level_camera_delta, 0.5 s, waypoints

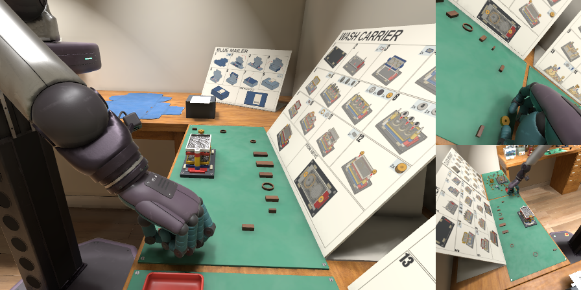R -53 294 287, 0 100 0, 100 0 -7, 11, tips 17 28 107, 17 66 108, 6 43 74, -10 40 67, -21 39 59. Base. Camera 1186, 1 39 92, 100 -3 0

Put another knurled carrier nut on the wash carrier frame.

R500514501501500501499t500500500i500500500m500500500r500500500l500500500 B500500500
